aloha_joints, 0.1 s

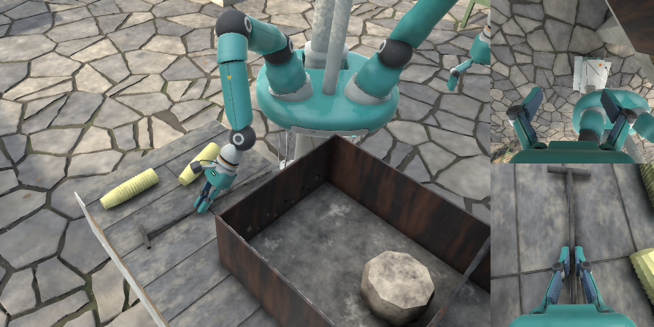R joints 11 44 100 -96 40 119, 593 -391 20, 38 -48 -79, -79 -62 0, 9. L joints -4 6 88 -20 87 6, 420 290 321, 0 0 -100, 0 -100 0, 96. Torso joints 525. Camera 1269 -205 864, -71 -6 -70, -8 100 -1
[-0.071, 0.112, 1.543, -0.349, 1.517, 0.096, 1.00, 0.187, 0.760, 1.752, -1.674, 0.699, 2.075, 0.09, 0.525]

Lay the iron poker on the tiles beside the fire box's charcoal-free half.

[-0.071, 0.111, 1.544, -0.349, 1.516, 0.096, 1.00, 0.186, 0.760, 1.749, -1.669, 0.699, 2.069, 0.51, 0.525]
